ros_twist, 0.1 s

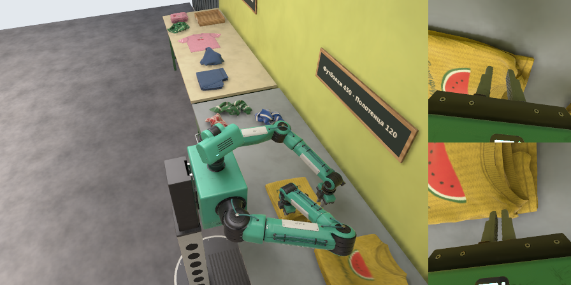R 409 -38 870, 6 10 -99, 0 -99 -10, 8. L 612 -38 873, -9 10 -99, -1 -100 -10, 25. Base. Camera -111 -913 2297, 13 73 -68, 97 -23 -6

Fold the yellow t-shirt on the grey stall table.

right_twist: {linear: {x: -0.002, y: 0.097, z: -0.092}, angular: {x: 0.00, y: 0.00, z: 0.00}}
right_gripper: {position: 0.009}
left_twist: {linear: {x: -0.006, y: 0.095, z: -0.095}, angular: {x: -0.05, y: -0.04, z: 0.00}}
left_gripper: {position: 0.010}
cmd_vel: {linear: {x: 0.000, y: 0.000}, angular: {z: 0.00}}
